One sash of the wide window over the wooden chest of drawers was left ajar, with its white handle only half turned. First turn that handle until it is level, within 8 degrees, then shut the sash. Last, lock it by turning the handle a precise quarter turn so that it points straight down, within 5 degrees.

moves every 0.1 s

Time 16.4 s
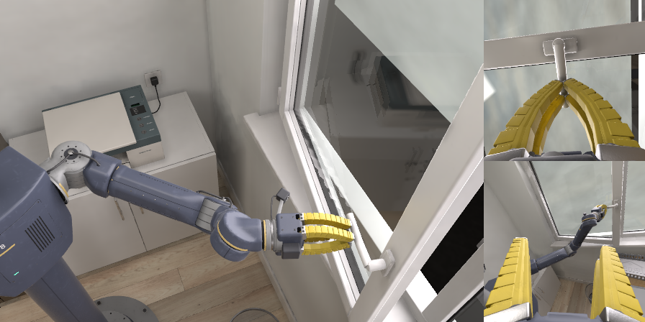C551 R403674317570507571563540434110e344748244 L554701363600500502500600500000e481769414

hold
hold
hold
hold
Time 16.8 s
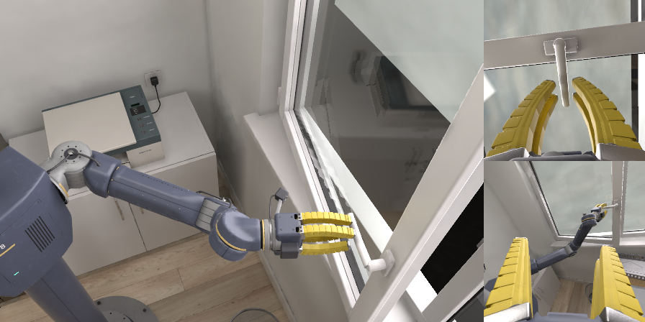C551 R403674317570507571563540434110e344748244 L553701363600500502500600500033e480769414

hold
L501500500
L506500501500499500500
L512500502
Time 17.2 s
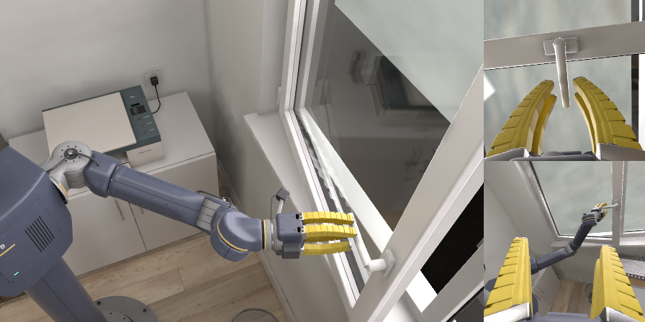C551 R403674317570507571563540434110e344748244 L554701363600500502500600500033e481768414

L514500502500499500500
L511500502500499500500
L506500501
hold
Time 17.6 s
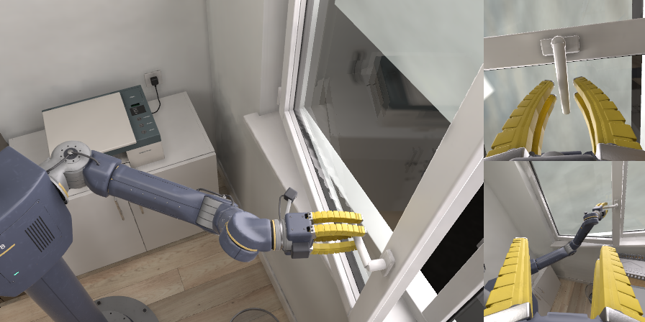C551 R403674317570507571563540434110e344748244 L559701364600500504500600500033e481766415

hold
hold
L501500500
L502500500500500500467
hold
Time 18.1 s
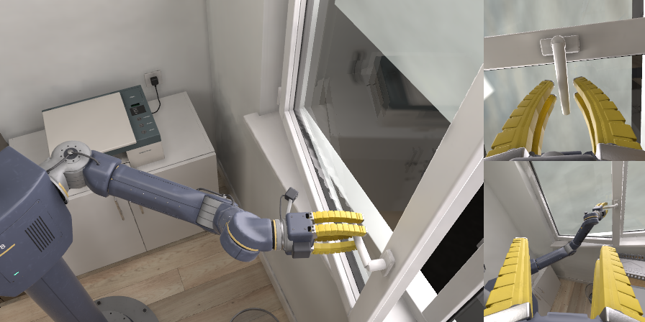C551 R403674317570507571563540434110e344748244 L559701364600500504500600500033e481766415

hold
hold
hold
hold
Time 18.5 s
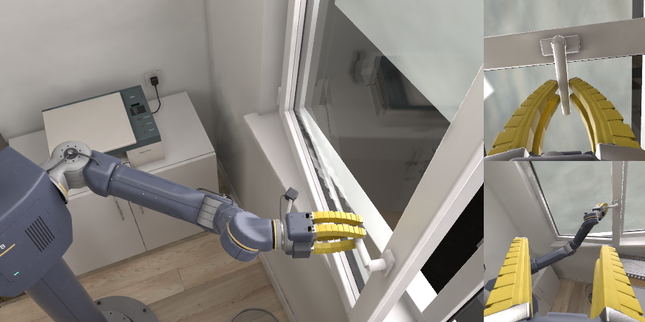C551 R403674317570507571563540434110e344748244 L559701364600500504500600500015e481766415

hold
hold
hold
hold
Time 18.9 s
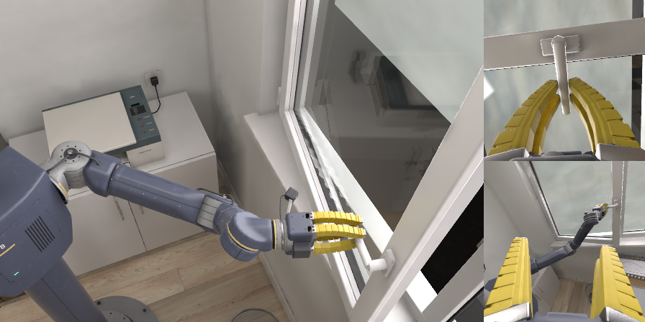C551 R403674317570507571563540434110e344748244 L559701364600500504500600500014e481766415

L503500500500499500500
L506500501
L510500501500498500500
L512500502500498500500
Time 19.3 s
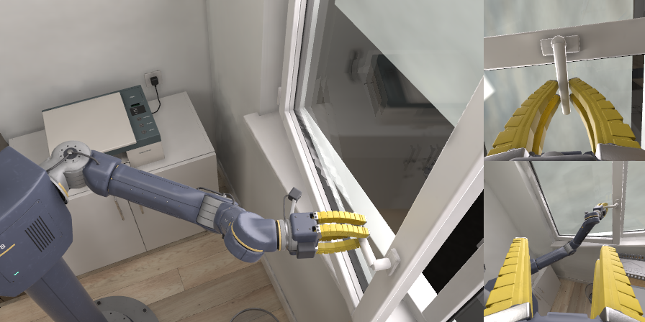C551 R403674317570507571563540434110e344748244 L562701364600500505500600500014e481765415

L515500502500498500500
L518500503500497500500
L521500504500497500500
L524501505500496500500
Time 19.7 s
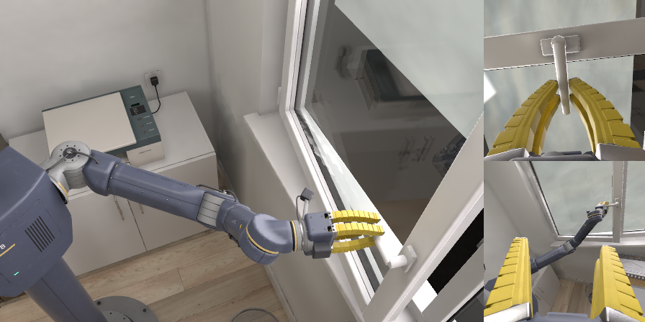C551 R403674317570507571563540434110e344748244 L569701365600500509500600500014e482761415

L527501506500496500500
L530501507500495500500
L531501507500495500500
L530501508500495501500
